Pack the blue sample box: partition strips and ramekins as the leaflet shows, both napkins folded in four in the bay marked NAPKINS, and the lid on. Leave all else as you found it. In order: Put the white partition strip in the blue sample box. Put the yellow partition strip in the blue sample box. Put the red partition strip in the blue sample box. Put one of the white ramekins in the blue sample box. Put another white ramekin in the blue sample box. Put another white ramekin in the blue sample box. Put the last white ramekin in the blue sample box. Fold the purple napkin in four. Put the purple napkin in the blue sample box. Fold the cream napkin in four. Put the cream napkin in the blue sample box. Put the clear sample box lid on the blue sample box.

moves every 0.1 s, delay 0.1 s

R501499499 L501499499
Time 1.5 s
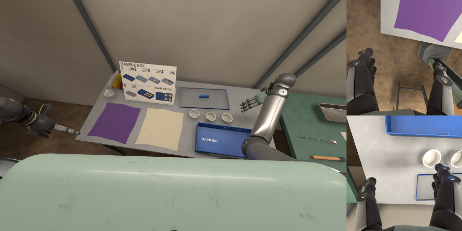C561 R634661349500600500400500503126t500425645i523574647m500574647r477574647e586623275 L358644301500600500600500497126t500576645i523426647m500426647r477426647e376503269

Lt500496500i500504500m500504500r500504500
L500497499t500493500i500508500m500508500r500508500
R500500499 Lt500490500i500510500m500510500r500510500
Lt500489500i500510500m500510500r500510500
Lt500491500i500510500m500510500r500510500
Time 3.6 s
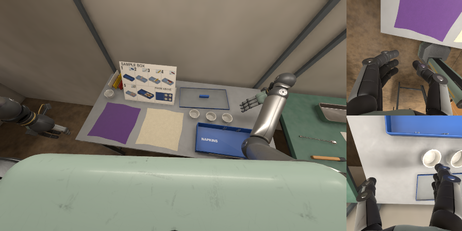C561 R634661349501600500400501503126t500425645i523574647m500574647r477574647e586623275 L358643300500600500600500497029t500527645i523480647m500480647r477480647e376502269

Lt500497500 B501501499
Lt500495499i500501499m500501499r500501499 B505505496
Lt500487496i500505498m500505498r500505498 B513512490
Lt500498500i500499500m500499500r500499500 B522521483
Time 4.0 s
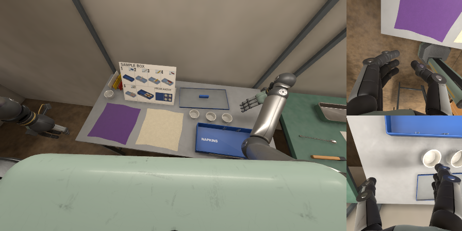C561 R633661350500600500400500503126t500425645i523574647m500574647r477574647e585623276 L358643301500600500600500497024t500523644i523482646m500482646r477482646e376502269

Lt500500501 B531529477
Lt500503502 B538535472
B543539469
B547543465
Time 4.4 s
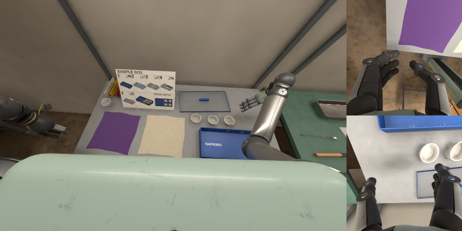C561 R634661350500600500400500503126t500425645i523574647m500574647r477574647e587622274 L358643301500600500600500497023t500521645i523481646m500481646r477481646e377502266

B548543464
B547543464
B545541466
B542538468
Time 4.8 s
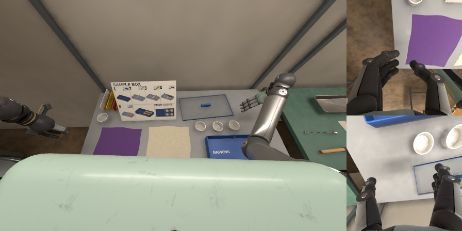C561 R634661349501600500400501503126t500425645i523574647m500574647r477574647e588623273 L358643300500600499600500497024t500522645i523481646m500481646r477481646e378502265

B536533473
B529527478
B522520483
B513511490
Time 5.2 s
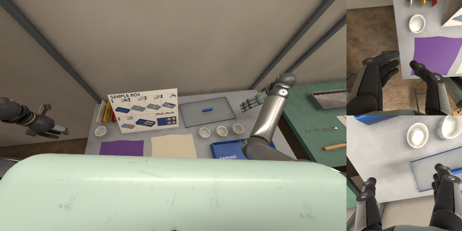C561 R635661348501600499400501503126t500425645i523574647m500574647r477574647e588623273 L359643300500600499600500497024t500522645i523481646m500481646r477481646e378502266

hold
hold
hold
hold
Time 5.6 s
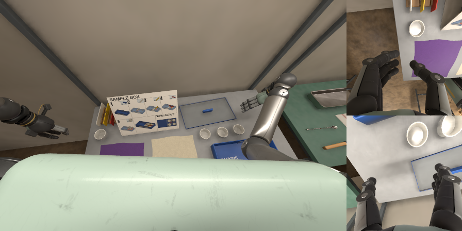C561 R634661349500600500400500503126t500425645i523574647m500574647r477574647e586623274 L358643300500600500600500497024t500522645i523481646m500481646r477481646e376502269

hold
hold
hold
hold
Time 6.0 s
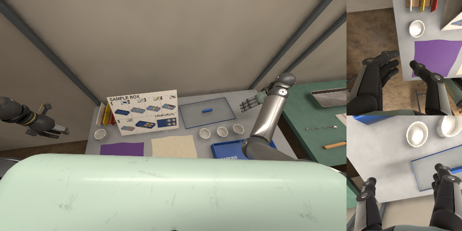C561 R634661349501600500400501503126t500425645i523574647m500574647r477574647e586623274 L358643301500600499600500497024t500522645i523481646m500481646r477481646e376502269

hold
hold
hold
L500499499500499500500
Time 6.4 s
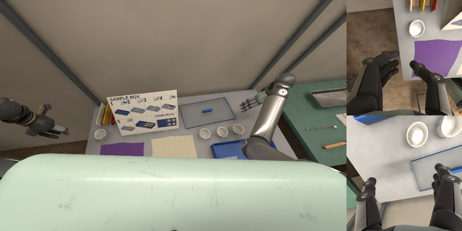C561 R634661349500600500400501503126t500425645i523574647m500574647r477574647e586623275 L358643301500600500600500497024t500522645i523481646m500481646r477481646e376502269

L500499498500497500500
L499498497500495500500
L499497495501492500500
L499497494501489500500e495500490
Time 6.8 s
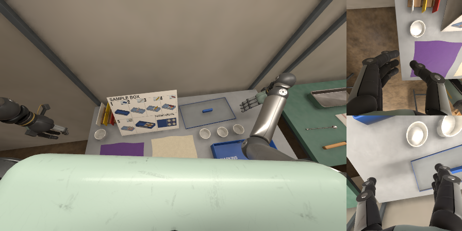C561 R634661349501600500400501503126t500425645i523574647m500574647r477574647e586623275 L358643300500600500600500503024t500522645i523481646m500481646r477481646e376502268

L500497492501487500500e494501487
L500497491501485500500e495501486
L500497491501483499500e494502485
L500497490500481499500e493502484
